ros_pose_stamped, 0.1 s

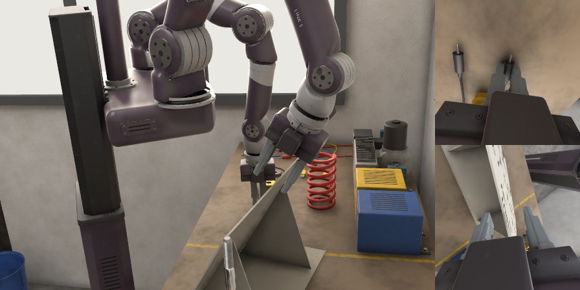R 171 -409 1066, -34 33 -88, -64 61 47, 50. L 288 8 796, 0 1 -100, -95 32 0, 12. Base. Camera -142 -1200 1450, 24 91 -35, 96 -28 -7
right_pose: {position: {x: 0.1710, y: -0.4089, z: 1.0661}, orientation: {x: 0.381, y: -0.892, z: -0.223, w: 0.094}}
right_gripper: {position: 0.0498}
left_pose: {position: {x: 0.2879, y: 0.0080, z: 0.7958}, orientation: {x: -0.582, y: 0.813, z: 0.002, w: 0.002}}
left_gripper: {position: 0.0125}
base: {forward: 0.0000, left: 0.0000, turn_left: 0.000}

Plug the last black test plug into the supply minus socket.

right_pose: {position: {x: 0.1755, y: -0.4001, z: 1.0921}, orientation: {x: 0.386, y: -0.892, z: -0.215, w: 0.091}}
right_gripper: {position: 0.0378}
left_pose: {position: {x: 0.2875, y: 0.0075, z: 0.8050}, orientation: {x: -0.582, y: 0.813, z: 0.002, w: 0.002}}
left_gripper: {position: 0.0000}
base: {forward: 0.0001, left: -0.0002, turn_left: 0.000}
